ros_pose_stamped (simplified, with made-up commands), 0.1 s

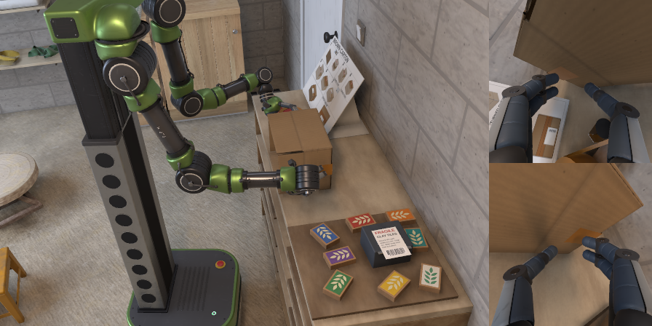R 573 -49 98, 38 81 -45, 78 -1 63, 37, tips 0 -29 146, 12 26 146, -12 26 146. L 509 284 104, 74 -59 -33, -55 -25 -79, 39, tips 0 30 146, 12 -25 146, -12 -26 147. Base. Camera 503 -1363 1193, -10 78 -61, 99 6 -8
right_pose: {position: {x: 0.5732, y: -0.0486, z: 0.0980}, orientation: {x: -0.488, y: -0.697, z: -0.517, w: 0.093}}
right_gripper: {position: 0.0371}
right_thumb: {thumb_x: 0.0000, thumb_y: -0.0285, thumb_z: 0.1464}
right_index: {index_x: 0.0115, index_y: 0.0256, index_z: 0.1462}
right_middle: {middle_x: -0.0115, middle_y: 0.0258, middle_z: 0.1463}
left_pose: {position: {x: 0.5086, y: 0.2844, z: 0.1035}, orientation: {x: -0.546, y: 0.605, z: -0.572, w: 0.093}}
left_gripper: {position: 0.0386}
left_thumb: {thumb_x: 0.0000, thumb_y: 0.0301, thumb_z: 0.1461}
left_index: {index_x: 0.0115, index_y: -0.0254, index_z: 0.1463}
left_middle: {middle_x: -0.0115, middle_y: -0.0259, middle_z: 0.1469}
base: {forward: 0.0000, left: 0.0000, turn_left: 0.000}

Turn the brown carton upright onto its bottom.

right_pose: {position: {x: 0.5784, y: -0.0526, z: 0.0955}, orientation: {x: -0.323, y: -0.701, z: -0.633, w: 0.069}}
right_gripper: {position: 0.0355}
right_thumb: {thumb_x: 0.0000, thumb_y: -0.0273, thumb_z: 0.1458}
right_index: {index_x: 0.0115, index_y: 0.0255, index_z: 0.1462}
right_middle: {middle_x: -0.0115, middle_y: 0.0256, middle_z: 0.1464}
left_pose: {position: {x: 0.5185, y: 0.2987, z: 0.1160}, orientation: {x: -0.394, y: 0.674, z: -0.619, w: 0.085}}
left_gripper: {position: 0.0360}
left_thumb: {thumb_x: 0.0000, thumb_y: 0.0279, thumb_z: 0.1456}
left_index: {index_x: 0.0115, index_y: -0.0257, index_z: 0.1462}
left_middle: {middle_x: -0.0115, middle_y: -0.0262, middle_z: 0.1469}
base: {forward: 0.0000, left: -0.0002, turn_left: -0.001}
